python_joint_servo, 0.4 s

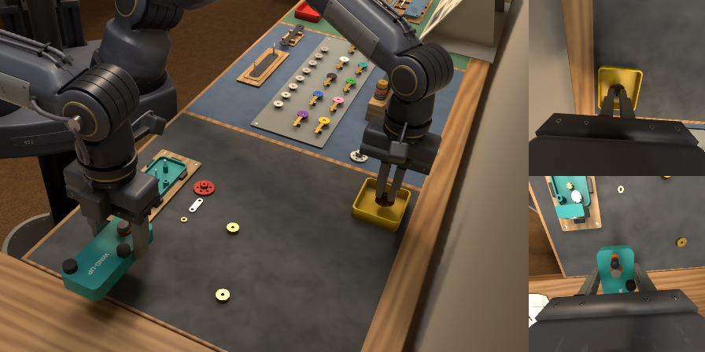R joints -9 66 41 55 -55 85 -85, 582 22 73, 0 0 -100, 74 67 0, 57. L joints 21 50 0 48 -19 75 -66, 594 456 45, 0 0 -100, -74 -67 0, 10. Torso joints 477. Base. Camera 1118 -32 643, -68 34 -65, 39 92 7
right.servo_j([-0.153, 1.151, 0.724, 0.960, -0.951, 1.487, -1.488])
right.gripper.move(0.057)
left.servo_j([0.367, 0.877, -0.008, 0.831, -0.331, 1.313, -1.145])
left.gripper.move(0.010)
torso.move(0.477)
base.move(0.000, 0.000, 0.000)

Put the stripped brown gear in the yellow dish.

right.gripper.move(0.052)
left.servo_j([0.378, 0.893, -0.010, 0.856, -0.333, 1.270, -1.142])
left.gripper.move(0.007)
